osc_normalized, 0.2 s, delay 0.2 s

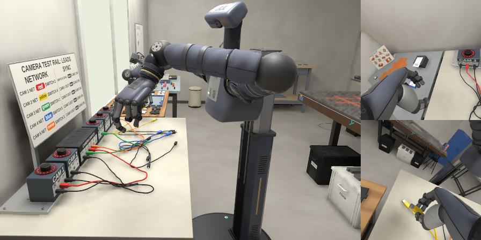R 365 -551 107, -3 -6 -100, -87 49 0, 8, tips 16 37 122, 23 61 125, 5 60 124, -10 41 57, -21 41 52. L 497 361 298, 4 -6 -100, -82 -58 0, 34, tips 15 -23 124, 24 -71 125, 7 -72 125, -10 -40 66, -22 -39 60. Base. Camera 512 1080 544, -21 -93 -31, -98 22 1

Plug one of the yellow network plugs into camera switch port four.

[0.108, 0.251, 0.078, 0.005, 0.005, 0.268, 1.00, 0.000, -0.007, 0.006, 0.001, 0.006, 0.006, -0.003, 0.008, 0.001, 0.002, 0.012, -0.008, 0.000, 0.000, 0.000, 0.000, 0.000, 0.000, 0.000, 0.000, 0.000, 0.30, 0.000, 0.000, 0.000, 0.000, 0.000, 0.000, 0.000, 0.000, 0.000, 0.000, 0.000, 0.000, 0.000, 0.000, 0.000, 0.000, 0.000, 0.000]
